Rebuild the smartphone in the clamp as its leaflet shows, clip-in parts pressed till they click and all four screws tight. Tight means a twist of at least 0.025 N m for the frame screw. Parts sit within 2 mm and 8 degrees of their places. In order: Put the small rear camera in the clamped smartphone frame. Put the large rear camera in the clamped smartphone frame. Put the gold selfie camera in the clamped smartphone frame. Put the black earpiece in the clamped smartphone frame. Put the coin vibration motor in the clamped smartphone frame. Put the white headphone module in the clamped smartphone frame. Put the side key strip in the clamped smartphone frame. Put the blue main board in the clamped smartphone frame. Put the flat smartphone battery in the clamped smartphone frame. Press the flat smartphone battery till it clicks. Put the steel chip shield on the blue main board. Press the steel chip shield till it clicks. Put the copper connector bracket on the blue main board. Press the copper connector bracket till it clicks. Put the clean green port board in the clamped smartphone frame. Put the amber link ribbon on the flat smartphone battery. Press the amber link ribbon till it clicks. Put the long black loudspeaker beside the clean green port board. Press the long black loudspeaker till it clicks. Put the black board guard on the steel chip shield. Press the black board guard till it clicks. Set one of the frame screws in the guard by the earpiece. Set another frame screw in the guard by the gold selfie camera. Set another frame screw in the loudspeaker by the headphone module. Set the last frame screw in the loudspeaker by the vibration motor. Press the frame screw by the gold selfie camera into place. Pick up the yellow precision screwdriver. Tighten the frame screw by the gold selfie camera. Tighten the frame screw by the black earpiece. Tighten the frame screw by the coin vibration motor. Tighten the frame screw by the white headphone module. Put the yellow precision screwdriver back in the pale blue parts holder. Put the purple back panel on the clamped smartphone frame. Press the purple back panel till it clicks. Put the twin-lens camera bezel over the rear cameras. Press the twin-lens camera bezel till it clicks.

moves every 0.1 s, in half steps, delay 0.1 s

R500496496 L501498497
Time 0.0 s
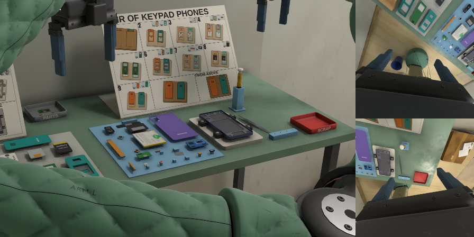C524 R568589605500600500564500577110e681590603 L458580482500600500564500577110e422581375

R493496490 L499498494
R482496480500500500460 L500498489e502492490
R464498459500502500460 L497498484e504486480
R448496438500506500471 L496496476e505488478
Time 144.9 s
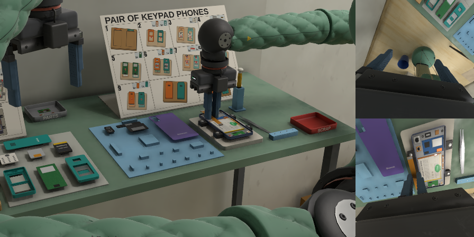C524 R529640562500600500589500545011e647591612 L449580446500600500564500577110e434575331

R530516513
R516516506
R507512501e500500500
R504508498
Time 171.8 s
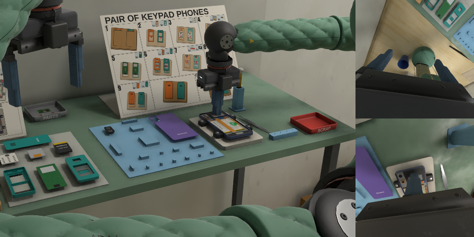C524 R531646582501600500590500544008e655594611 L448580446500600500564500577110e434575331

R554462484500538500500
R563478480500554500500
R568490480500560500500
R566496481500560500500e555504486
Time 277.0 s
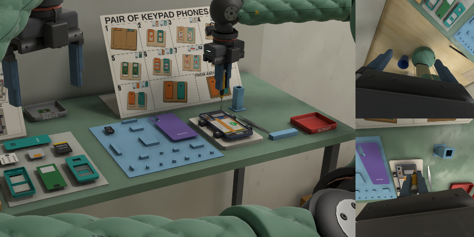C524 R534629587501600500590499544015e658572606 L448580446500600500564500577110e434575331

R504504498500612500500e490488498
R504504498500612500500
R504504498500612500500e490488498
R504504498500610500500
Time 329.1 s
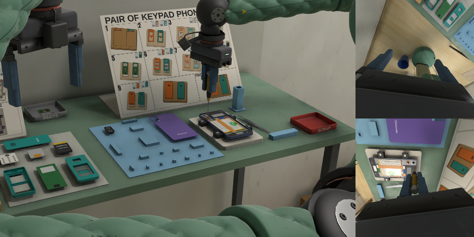C524 R524629583500600501423499564015e649563605 L448580446500600500564500577110e434575331

R503496497500394500500
R504498498500392500500e494518507
R502496499500390500500
R502496499500392500500
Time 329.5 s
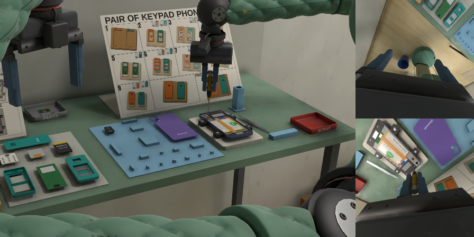C524 R524629582500600500401500487015e649567606 L448580446500600500564500577110e434575331

R502498499500392500500e490518507
R502498499500390500500
R502498499500390500500e492514506
R504498498498390501500
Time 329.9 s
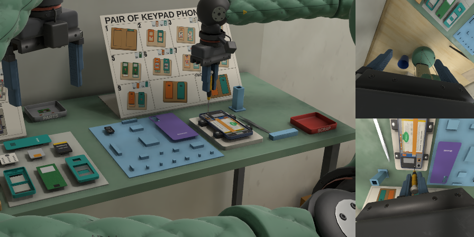C524 R524629583499600500444500417015e649571607 L448580446500600500564500577110e434575331

R503498497498392501500e492516506
R502498499500392500500
R502496499500390500500
R502498499500390500500e487516506
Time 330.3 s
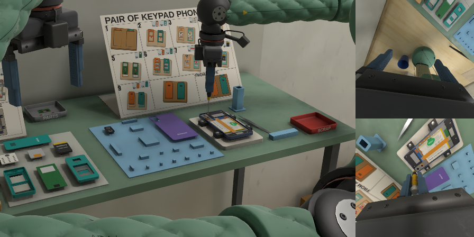C524 R524629582500600499533499406015e648574608 L448580446500600500564500577110e434575331

R503498501500390500500
R504498500500390500500e491512504
R502498499498392501500
R502496499500390500500e486512504
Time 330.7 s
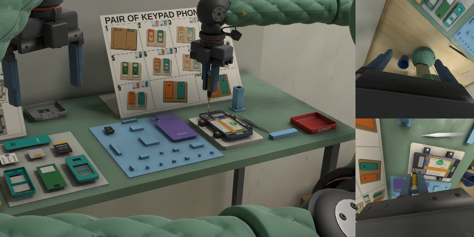C524 R525629583500600499588499452015e648577609 L448580446500600500564500577110e434575331

R502498499500390500500
R502498499500388500500e486510504
R502498499500390500500
R502496499500392500500
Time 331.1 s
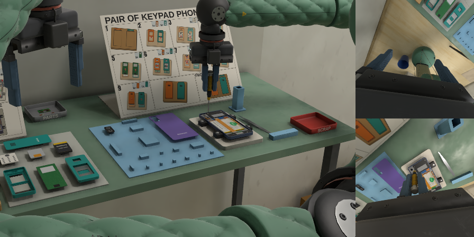C524 R524629583501600500594500534015e648579609 L448580446500600500564500577110e434575331

R502498499500392500500e488510503
R500498500500390500500
R502496499500390500500
R502498499500388500500e486516504
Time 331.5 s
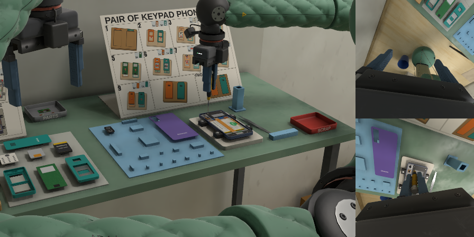C524 R524629583501600500538500593015e647583610 L448580446500600500564500577110e434575331

R502498499500392500500
R501498497500424500500e490504502
R502498499500468500500
hold
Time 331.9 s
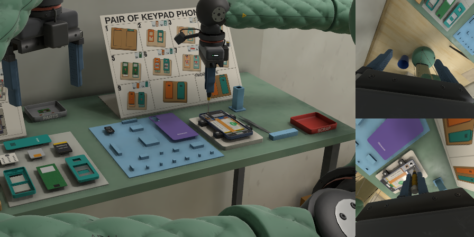C524 R524629583500600500484500599015e647583610 L448580446500600500564500577110e434575331

R502498499500500500500
hold
R501500497
R501500497500498500500
R502500499
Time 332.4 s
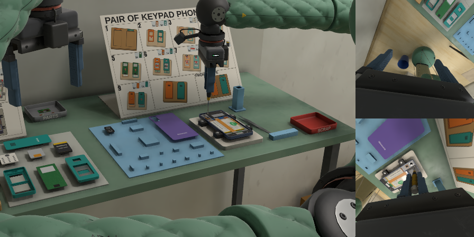C524 R524629583501600500483500599015e647583610 L448580446500600500564500577110e434575331

R502500499
R502500499
hold
hold
R502498499
